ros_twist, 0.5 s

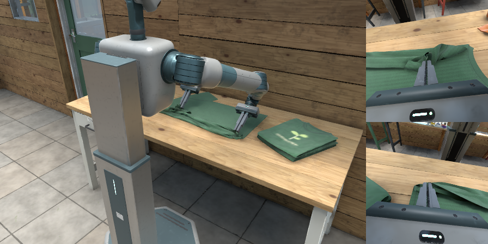R 505 -251 840, -87 -1 -50, -1 100 0, 4. L 578 191 844, -73 1 -68, 0 100 1, 5. Base. Camera -791 -862 1648, 70 54 -47, 59 -80 -3

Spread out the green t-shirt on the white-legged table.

right_twist: {linear: {x: 0.001, y: 0.002, z: 0.022}, angular: {x: 0.00, y: -0.08, z: 0.00}}
right_gripper: {position: 0.007}
left_twist: {linear: {x: -0.008, y: 0.001, z: 0.050}, angular: {x: -0.01, y: -0.06, z: 0.00}}
left_gripper: {position: 0.007}
cmd_vel: {linear: {x: 0.000, y: 0.000}, angular: {z: 0.000}}
